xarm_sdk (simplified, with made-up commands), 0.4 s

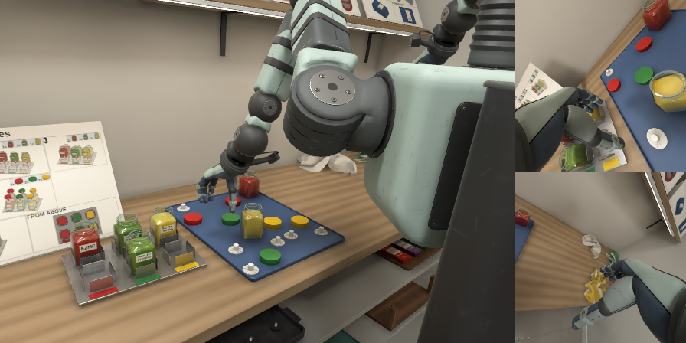R 462 -105 395, 0 0 -100, 100 0 0, 81, tips 13 -10 103, 18 89 104, 3 90 105, -11 90 102. L 361 362 124, -2 0 -100, -71 -71 2, 67, tips 13 1 105, 17 -79 106, 3 -79 106, -11 -80 102. Base. Camera -428 333 485, 94 -6 -33, -4 -100 7
right.set_servo_cartesian([462.4, -104.8, 395.3, -179.9, 0.1, 90.0])
right.set_gripper_position(850)
right.move_thumb(12.5, -10.3, 103.3)
right.move_index(17.8, 89.0, 104.3)
right.move_middle(3.3, 89.6, 105.3)
right.move_ring(-10.6, 89.9, 102.2)
left.set_servo_cartesian([360.7, 361.7, 124.3, 179.1, 0.8, -44.9])
left.set_gripper_position(710)
left.move_thumb(12.5, 1.0, 104.6)
left.move_index(17.5, -78.9, 105.8)
left.move_middle(3.0, -79.1, 105.7)
left.move_ring(-10.9, -79.8, 101.7)
base.move(0.0, 0.0, 0.0)

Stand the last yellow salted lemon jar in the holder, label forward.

right.set_servo_cartesian([461.7, -104.7, 395.6, -179.9, 0.1, 90.0])
left.set_servo_cartesian([395.9, 314.1, 122.7, 179.5, 0.8, -13.3])
left.set_gripper_position(709)
left.move_thumb(12.6, 0.0, 104.6)
left.move_middle(3.0, -79.4, 105.7)
base.move(0.1, 0.0, 0.0)
